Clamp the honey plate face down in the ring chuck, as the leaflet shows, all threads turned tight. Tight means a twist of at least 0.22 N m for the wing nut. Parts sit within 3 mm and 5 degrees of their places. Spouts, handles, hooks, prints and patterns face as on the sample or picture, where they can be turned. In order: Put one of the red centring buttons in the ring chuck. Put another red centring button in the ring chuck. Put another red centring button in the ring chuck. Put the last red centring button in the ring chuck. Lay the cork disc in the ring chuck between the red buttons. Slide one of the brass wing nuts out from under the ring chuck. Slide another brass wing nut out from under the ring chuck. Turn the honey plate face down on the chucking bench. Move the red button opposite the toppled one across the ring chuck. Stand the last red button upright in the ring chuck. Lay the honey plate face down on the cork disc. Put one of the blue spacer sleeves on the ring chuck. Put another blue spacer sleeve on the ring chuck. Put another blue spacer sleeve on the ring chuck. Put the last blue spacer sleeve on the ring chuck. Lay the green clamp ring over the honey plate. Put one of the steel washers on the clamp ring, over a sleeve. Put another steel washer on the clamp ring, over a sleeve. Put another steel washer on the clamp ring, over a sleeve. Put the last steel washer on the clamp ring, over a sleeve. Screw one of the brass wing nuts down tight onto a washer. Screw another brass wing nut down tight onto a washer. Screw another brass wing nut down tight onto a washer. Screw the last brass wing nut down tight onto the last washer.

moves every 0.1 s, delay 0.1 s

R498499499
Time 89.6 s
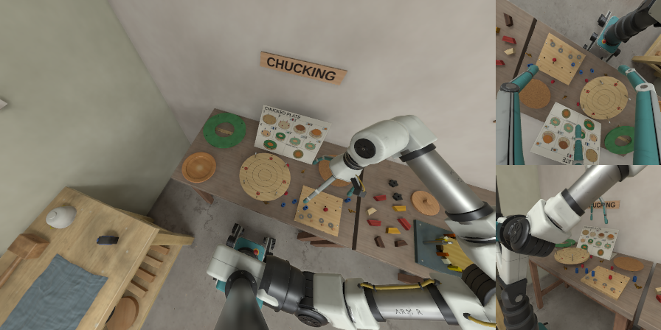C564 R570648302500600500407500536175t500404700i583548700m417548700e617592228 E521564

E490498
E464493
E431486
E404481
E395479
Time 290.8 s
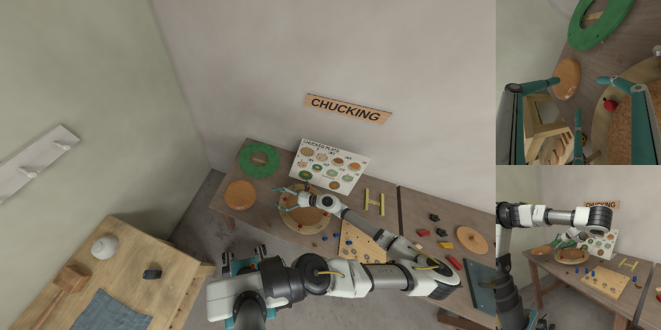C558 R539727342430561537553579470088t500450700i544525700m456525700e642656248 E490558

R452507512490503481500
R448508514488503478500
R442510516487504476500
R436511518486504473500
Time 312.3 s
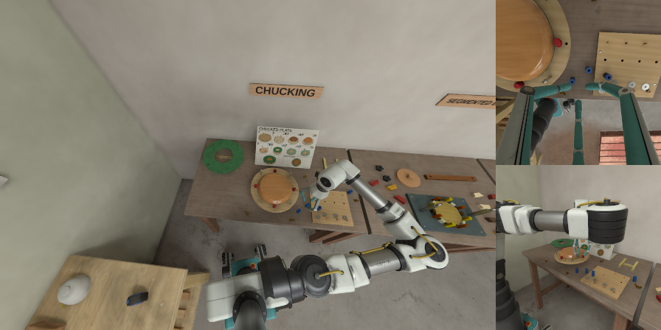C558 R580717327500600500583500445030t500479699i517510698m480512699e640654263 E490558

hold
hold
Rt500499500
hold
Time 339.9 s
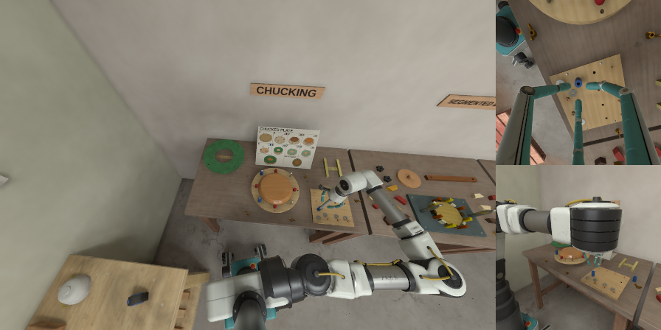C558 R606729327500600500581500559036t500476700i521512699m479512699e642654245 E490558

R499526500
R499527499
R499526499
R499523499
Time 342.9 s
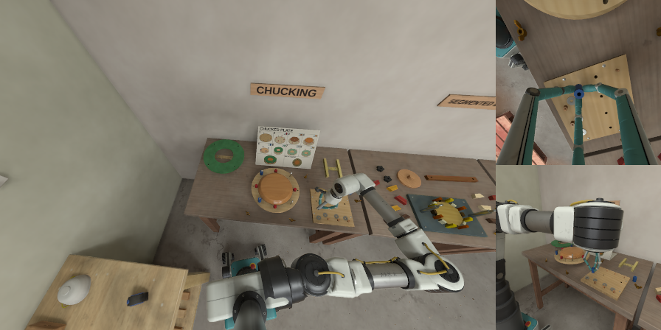C558 R605736328500600500583500556015t500487698i513508699m488507699e642654248 E490558

R456468550500532500500
R453469554500535499500
R452468555500536500500
R452468555501536500500e477495571
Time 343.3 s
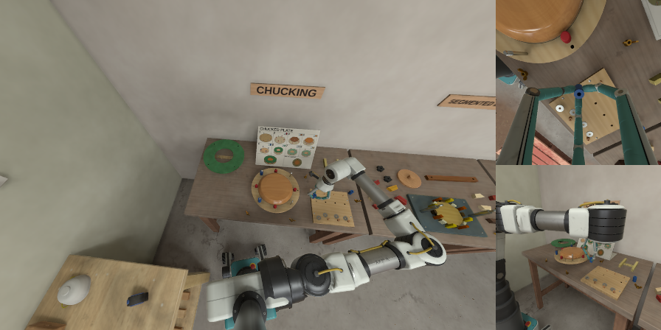C558 R593727342500600500596500528015t500487698i513508699m488507699e640654267 E490558

R452469555501536500500e473492568
R453469553501535500500
R457472549500532500500
R462475542500528500500i483488493m517491493
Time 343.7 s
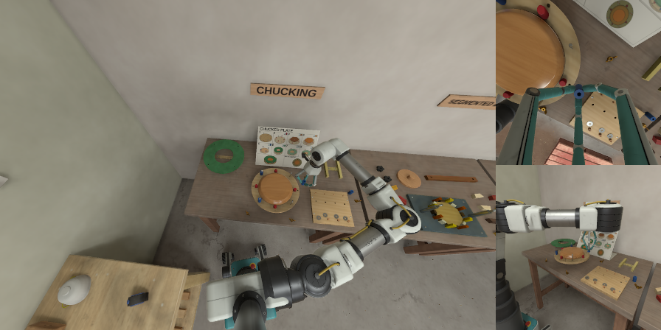C558 R579717360500600500599500489015t500487698i513508699m488507699e632652290 E490558

R470480533501522500500
R478485523501516500500
R486491514501510500500
hold
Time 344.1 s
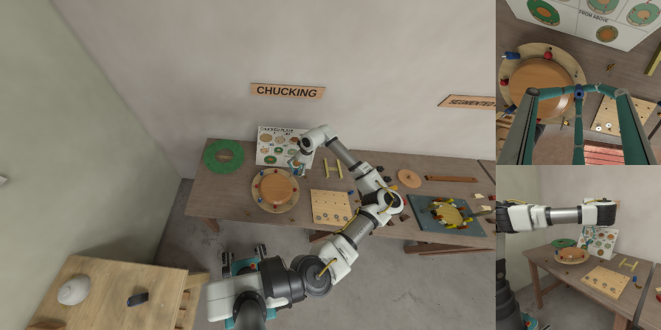C558 R569711372500600499593500463015t500487698i513507699m489508699e624650303 E490558

hold
hold
Ri482489492
R499498498
hold
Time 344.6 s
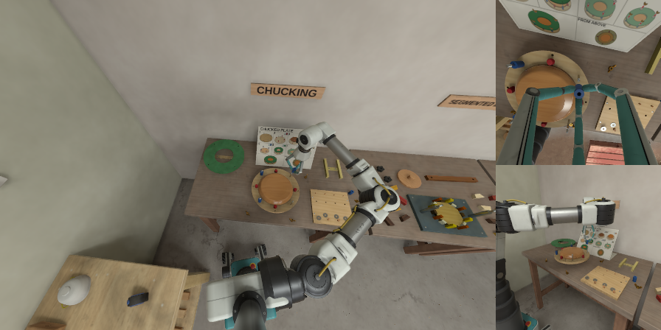C558 R567710374500600500591500459015t500487698i513507699m489508699e622650305 E490558

hold
hold
R499498498
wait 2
Rt500511497i481489492m516490493
hold
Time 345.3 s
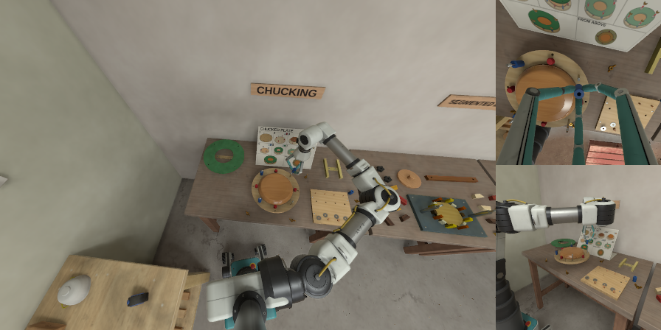C558 R567710374500600500591500459015t500487698i513507699m489507699e622650305 E490558

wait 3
R499499499
hold
hold
R499500500
R499502501
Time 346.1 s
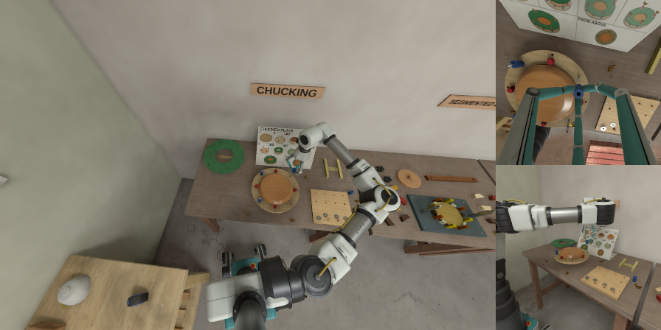C558 R567710374500600500591500459015t500486699i512507698m488507699e622650305 E490558

R499504501
R499505502
R499506502
R499506502
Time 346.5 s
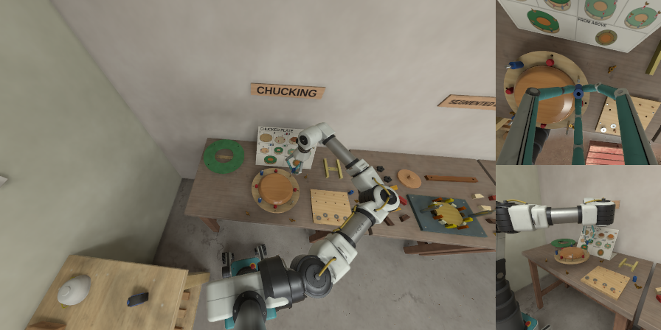C558 R567711375500600500591500459015t500486699i512507698m488507699e622650305 E490558

R499506502
R499506502
R499506502
R499506502i483489492
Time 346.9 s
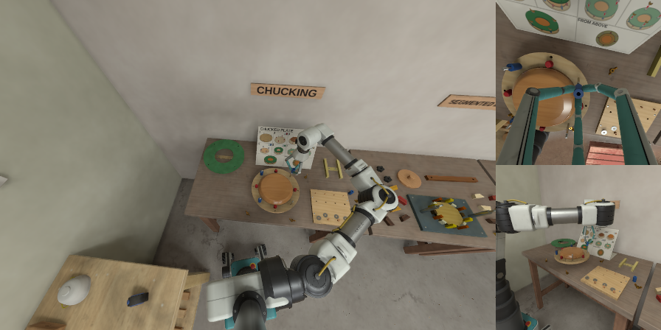C558 R567714376500600500591500459015t500486699i512507698m488507699e621651306 E490558

R499506502
R499506501
R499506500
R499506499
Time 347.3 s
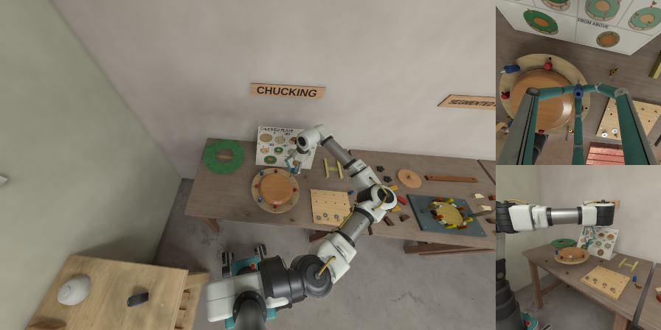C558 R567716376500600500591500459015t500486699i512507698m488506698e621651306 E490558

R499506499
R499505498
Ri483490493m517492493
R499501499
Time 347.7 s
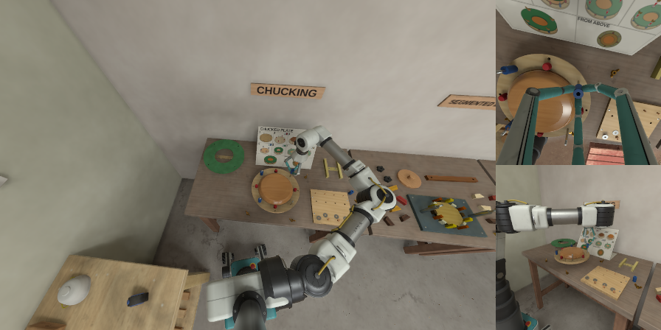C558 R567718377500600500591500459015t500486699i512507698m488506698e621652306 E490558

hold
R499499499
hold
hold
